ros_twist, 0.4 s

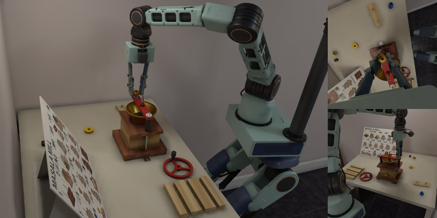R 507 -63 211, 0 0 -100, -98 -18 0, 28. Camera 648 1058 783, -19 -85 -50, -98 16 11

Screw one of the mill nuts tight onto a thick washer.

twist: {linear: {x: -0.001, y: 0.003, z: -0.001}, angular: {x: 0.01, y: -0.01, z: -2.23}}
gripper: {position: 0.017}
